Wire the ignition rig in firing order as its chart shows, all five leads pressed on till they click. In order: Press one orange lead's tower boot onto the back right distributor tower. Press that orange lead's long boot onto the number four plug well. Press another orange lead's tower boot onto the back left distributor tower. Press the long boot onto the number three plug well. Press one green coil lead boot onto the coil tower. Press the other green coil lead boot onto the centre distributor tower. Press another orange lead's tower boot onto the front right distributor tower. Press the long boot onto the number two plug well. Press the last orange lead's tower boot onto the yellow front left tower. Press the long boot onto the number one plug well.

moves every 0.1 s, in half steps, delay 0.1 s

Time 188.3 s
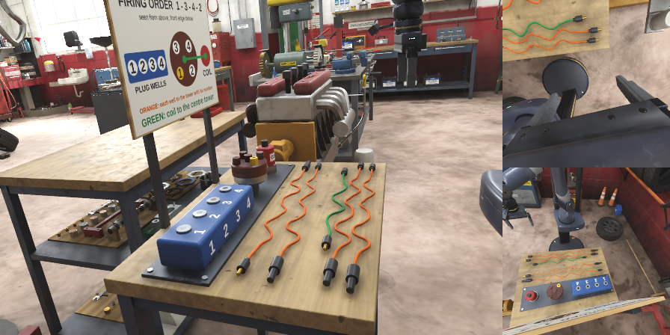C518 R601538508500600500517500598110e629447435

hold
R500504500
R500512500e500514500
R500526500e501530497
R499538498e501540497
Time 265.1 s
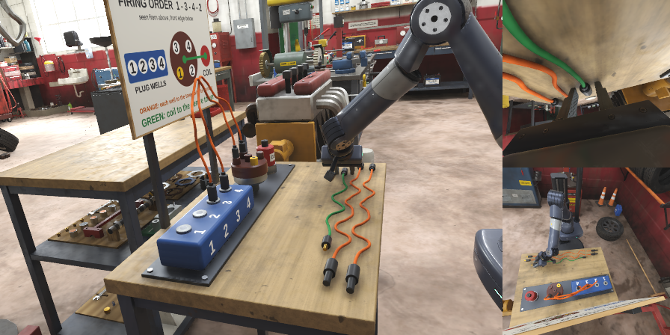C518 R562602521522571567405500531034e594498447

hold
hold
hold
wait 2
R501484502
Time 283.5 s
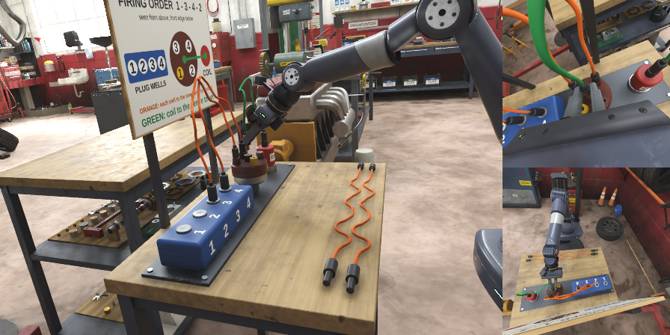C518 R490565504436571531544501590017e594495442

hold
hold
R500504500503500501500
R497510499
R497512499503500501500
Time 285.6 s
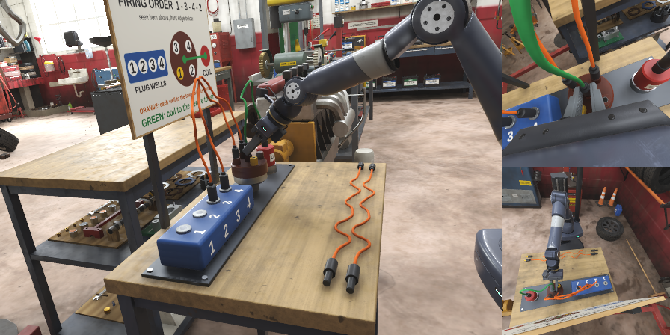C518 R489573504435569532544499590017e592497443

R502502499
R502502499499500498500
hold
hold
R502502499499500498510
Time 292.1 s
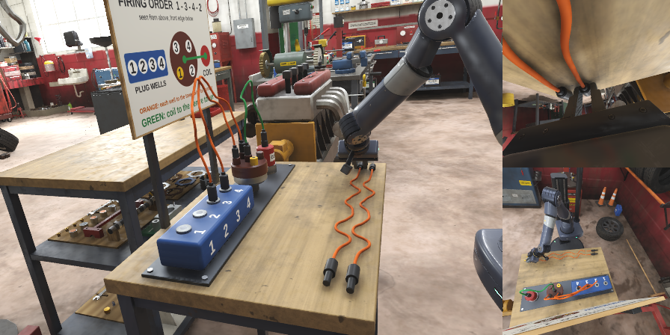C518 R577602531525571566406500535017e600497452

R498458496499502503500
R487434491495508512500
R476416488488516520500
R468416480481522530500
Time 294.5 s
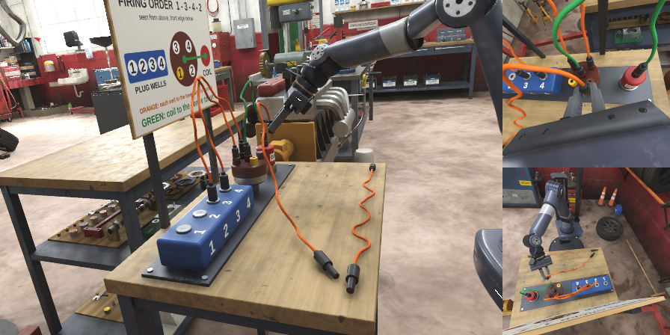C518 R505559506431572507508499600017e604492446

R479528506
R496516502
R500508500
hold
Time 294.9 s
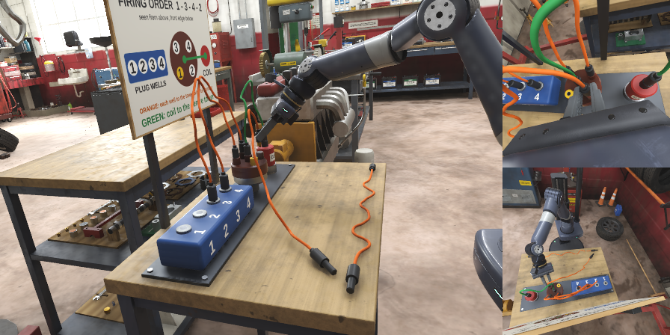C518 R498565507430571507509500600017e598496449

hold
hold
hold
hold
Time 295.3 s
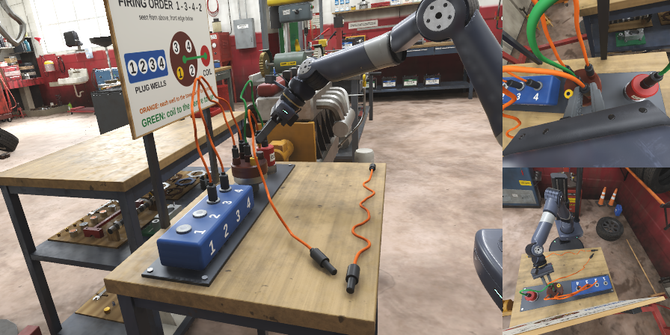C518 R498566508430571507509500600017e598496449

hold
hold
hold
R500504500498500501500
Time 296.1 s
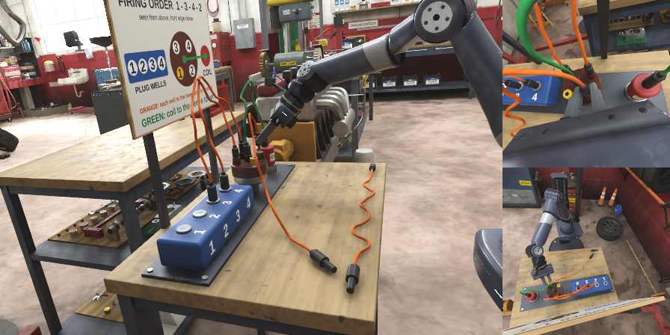C518 R497568508430571506509501600017e597497450

R502510499
R502512499
R502512499
R502516499
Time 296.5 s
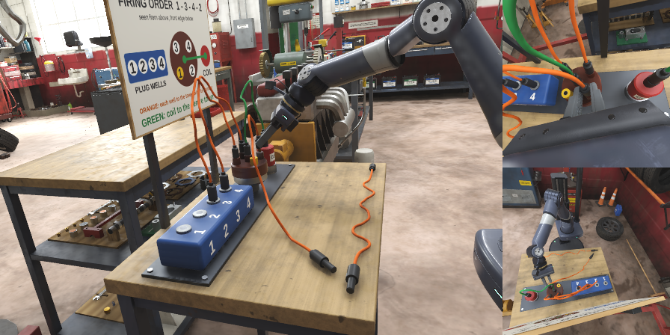C518 R497570508429571506509500600017e597498451

R502522499
R500524500
R500530500498500496500
R500534500499500494500
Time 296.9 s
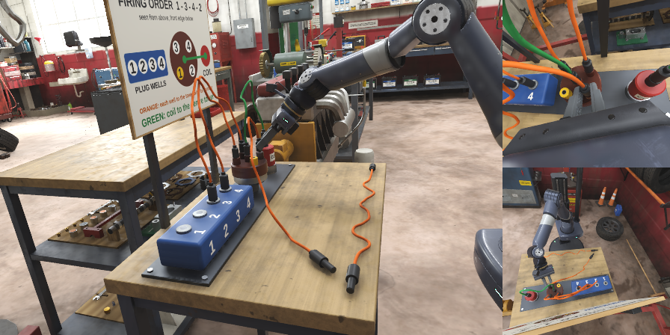C518 R497572508429570507509500600017e597498451

R500534500499500494500
hold
hold
R500522500497500495500
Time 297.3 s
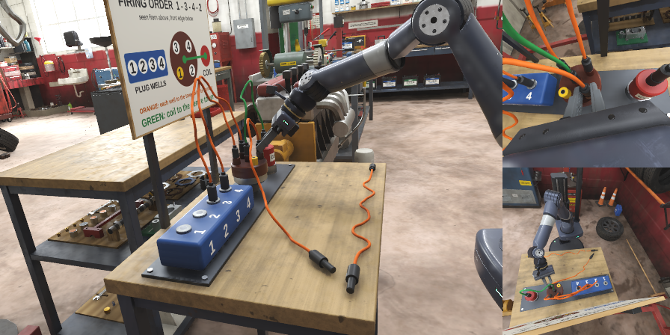C518 R497573508429570507509500600017e596498451

R502510499498500496500
R502502499
R502498499499500498500
hold
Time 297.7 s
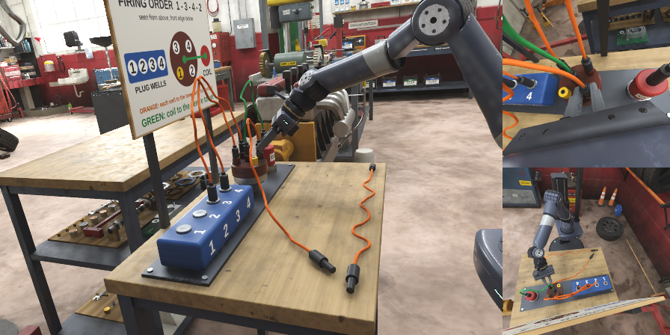C518 R497573508429570506509501600017e596498451

hold
R502498499500500500510
R502498499500500500508
hold
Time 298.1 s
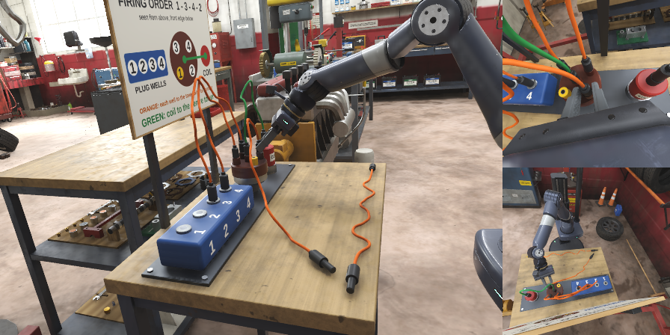C518 R497573508429570506509501600027e596498451

hold
R502498499
R506494499
R513486498
R524472495
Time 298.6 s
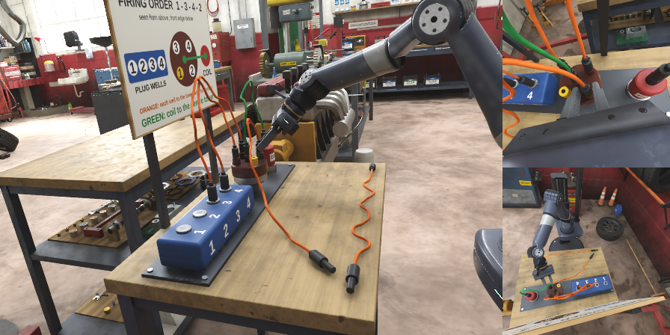C518 R498572508429570506509501600025e597498451

R537460488499502498512
R552450469494506492500
R560446450487510484500
R554456433481516471500
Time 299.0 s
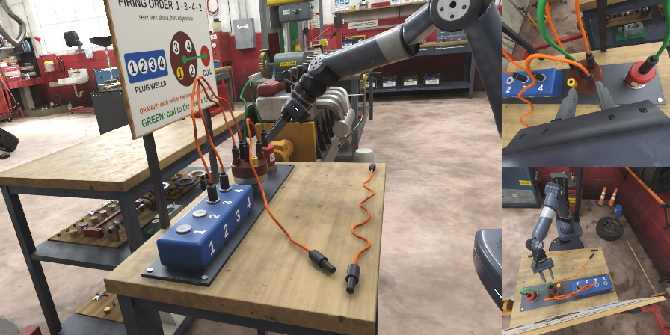C518 R507563503432573506513504599037e603492446

R542474423475520463500
R528490417471524461500
R520504414471524461500
R511512411472524458500
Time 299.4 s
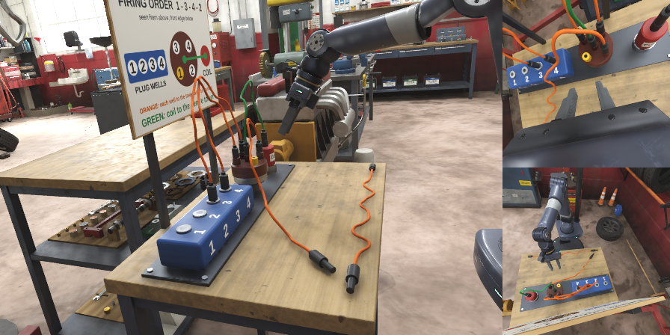C518 R515558486454589500530516594037e608487437

R505518412472524458500
R502524414471524461500
R500526415471522461500
R498528416471522461500
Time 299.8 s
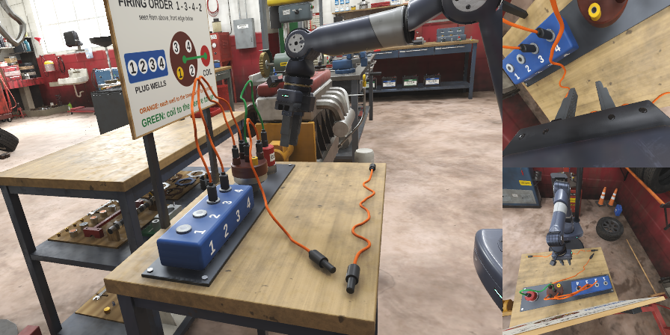C518 R516563467481597486553522582037e601489435

R498530416471524461500
R498532416471524461500
R499532418472522462500
R499534418471522461500
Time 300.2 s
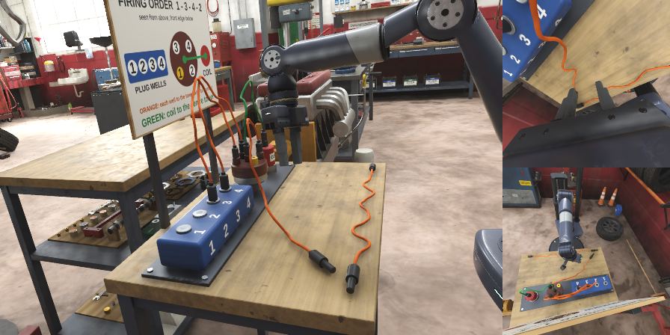C518 R515568452503595470570520569037e590496435

R500536420472524462500
R500540420470524463500
R499542422470522463500
R498544425478518469500
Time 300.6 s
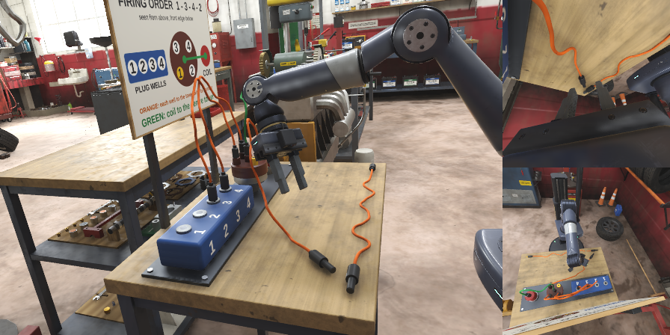C518 R515578431524581446586508550037e579504435

R500546428485514479500
R503534447491508491500
R502522468
R501512484
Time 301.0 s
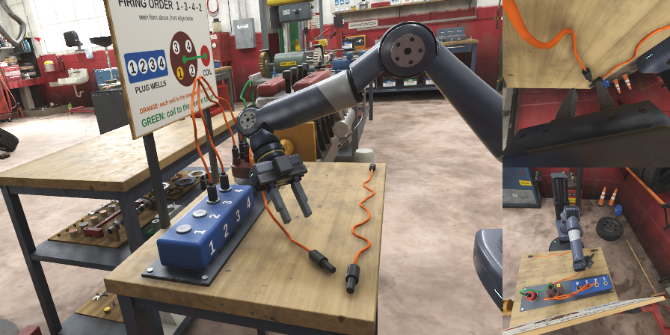C518 R515586419529571436591500542037e572510434

R502506495500500500500
hold
hold
hold
R507502492
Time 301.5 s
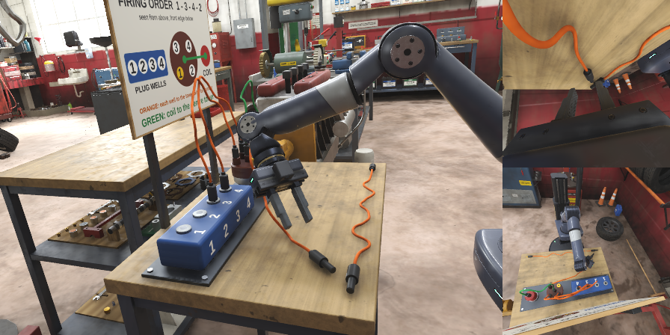C518 R515588417529571436591500541037e571510433

R513506482
R521516470500498500500
R528528461
R529540459498498501500
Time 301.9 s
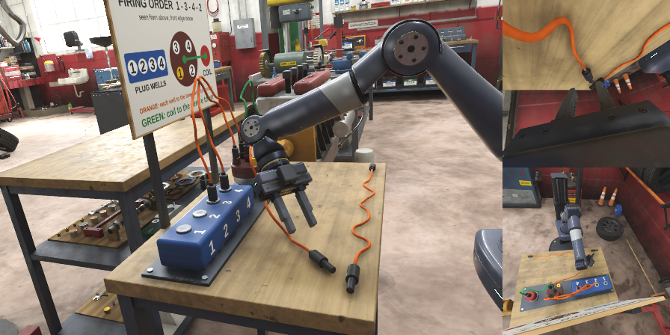C518 R516589414529571436591500541037e572509431

R525546465
R517542476
R510532488
R504518496500500500500
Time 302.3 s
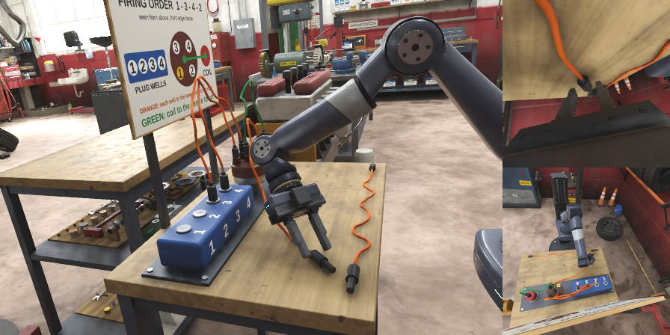C518 R522598406530570436590501543037e572509428

R502510499
hold
hold
R503500501500500500462
hold
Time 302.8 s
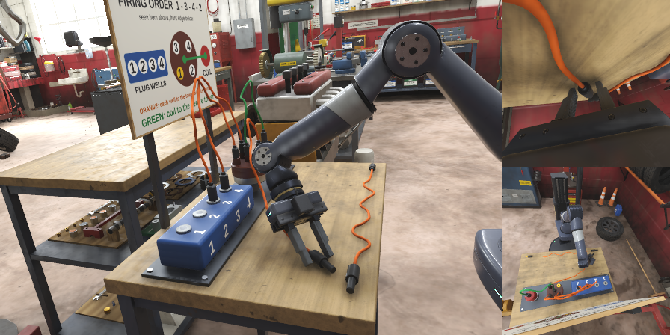C518 R522602405530570436590500543037e571510428

hold
hold
hold
hold
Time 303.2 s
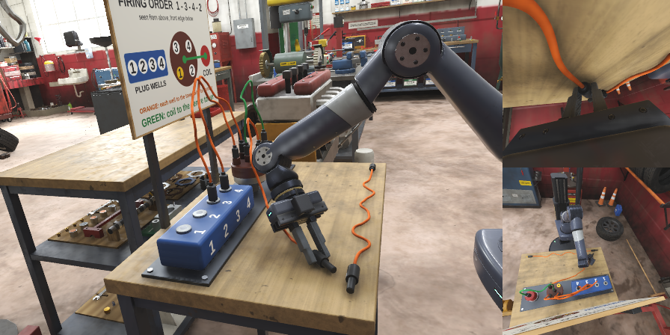C518 R522602405530570436590500543020e571510428

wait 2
R500484500
R498464501503500501500
R497436504509496509500
R492418506518492518500
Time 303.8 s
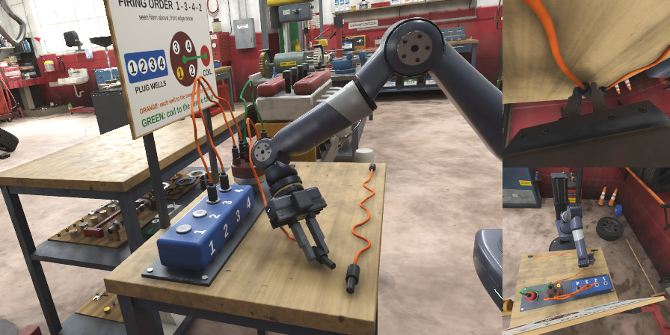C518 R522600405530570436590500543020e572508428

R487414509528488524500
R479422513533486530500
R471432517535486534500
R463438521537486533500
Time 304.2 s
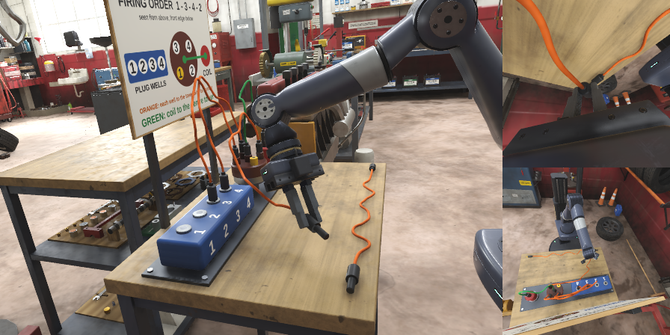C518 R519582407521586453586507551020e583497422

R454448525536486531500
R447456529537486533500
R442468531535486534500
R440476532535486534500
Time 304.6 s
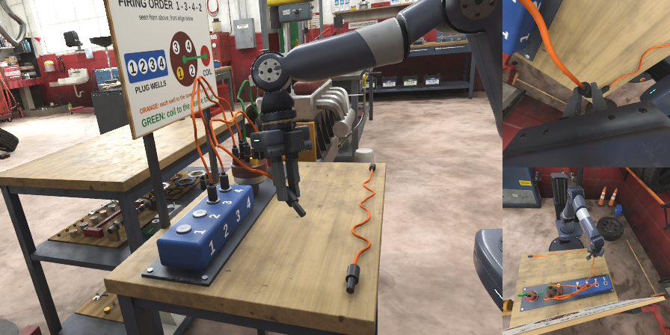C518 R509570412502598480577512562020e590493417

R437480534537486533500
R437484534537488533500
R435488535535488534500
R435488535535486534500
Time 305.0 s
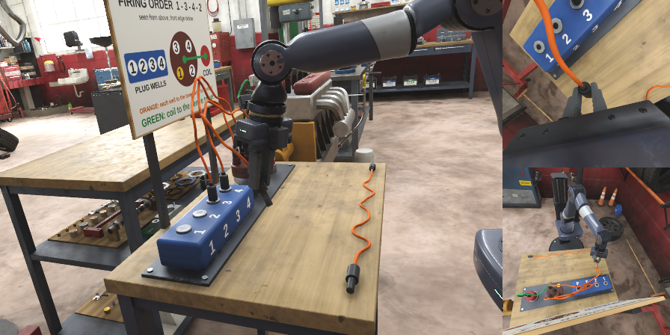C518 R495566419478597505568511573020e591492414

R435490535537486533500
R435492535537486533500
R431496537535486534500
R424502540531486531500
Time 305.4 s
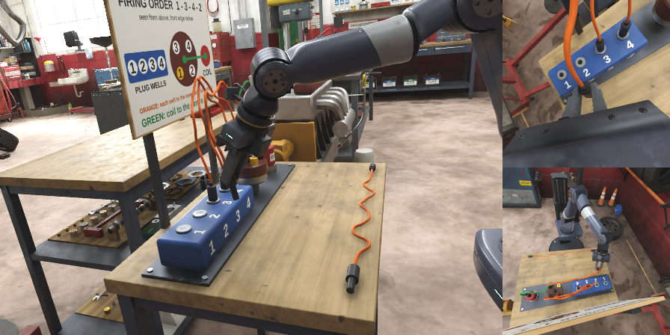C518 R482564426457587524558507581020e589493413

R427518537522490521500
R437530531510496511500
R462532522
R483528511
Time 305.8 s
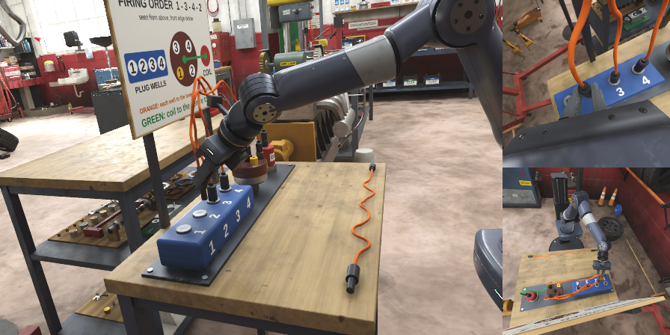C518 R464566434439571535551500586020e581499413

R496516504
R499508503
hold
hold
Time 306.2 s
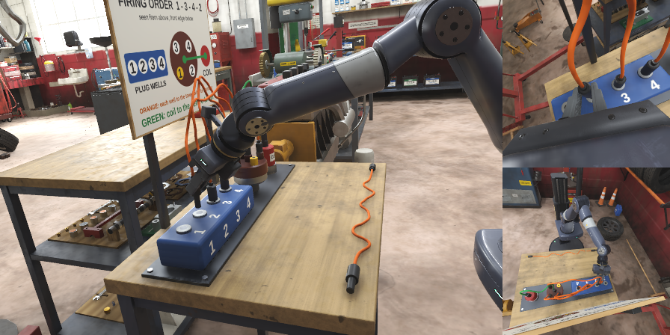C518 R462571435439571535551501586020e578501414

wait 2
R504504503502500499500
R504510504
R504512503
R503510501
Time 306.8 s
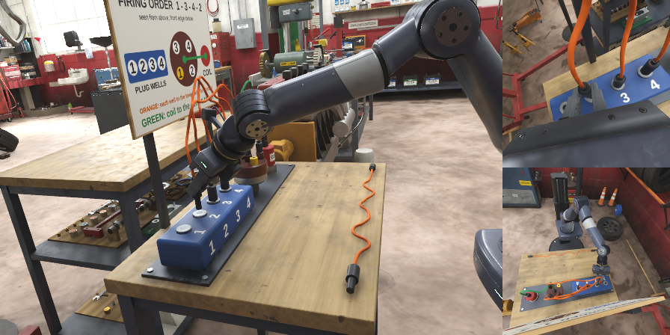C518 R462572435439571536551500586020e577502414

R503510501
R503510501
R503512501
R503518501
